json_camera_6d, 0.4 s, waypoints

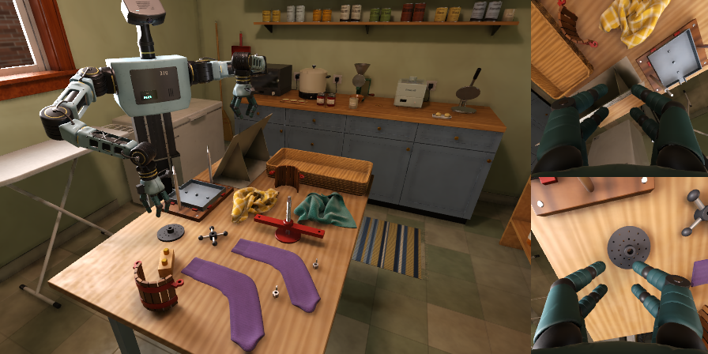R -397 119 1092, 5 89 46, 82 23 -53, 34, tips 19 -26 131, 19 25 131, -19 25 131, -19 -26 131. L -93 -276 1306, 0 88 47, -87 23 -44, 30, tips 19 23 131, 19 -23 131, -19 -23 131, -19 23 131. Base. Camera 725, 0 -88 -47
{"right": {"position": [-0.397, 0.119, 1.092], "rotation": [0.574, -0.402, 0.713, 0.817, 0.226, -0.531], "gripper": 0.034, "thumb": [0.019, -0.026, 0.131], "index": [0.019, 0.025, 0.131], "middle": [-0.019, 0.025, 0.131], "ring": [-0.019, -0.026, 0.131]}, "left": {"position": [-0.093, -0.276, 1.306], "rotation": [0.495, 0.406, -0.768, -0.869, 0.234, -0.436], "gripper": 0.030, "thumb": [0.019, 0.023, 0.131], "index": [0.019, -0.023, 0.131], "middle": [-0.019, -0.023, 0.131], "ring": [-0.019, 0.023, 0.131]}, "base": [0.000, 0.000, 0.000]}

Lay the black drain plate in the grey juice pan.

{"right": {"position": [-0.376, 0.150, 1.092], "rotation": [0.735, -0.331, 0.592, 0.678, 0.331, -0.656], "gripper": 0.034, "thumb": [0.019, -0.026, 0.131], "index": [0.019, 0.024, 0.131], "middle": [-0.019, 0.025, 0.131], "ring": [-0.019, -0.026, 0.131]}, "left": {"position": [-0.093, -0.276, 1.307], "rotation": [0.496, 0.406, -0.768, -0.869, 0.234, -0.437], "gripper": 0.030, "thumb": [0.019, 0.023, 0.131], "index": [0.019, -0.024, 0.131], "middle": [-0.019, -0.024, 0.131], "ring": [-0.019, 0.024, 0.131]}, "base": [0.000, 0.000, 0.000]}
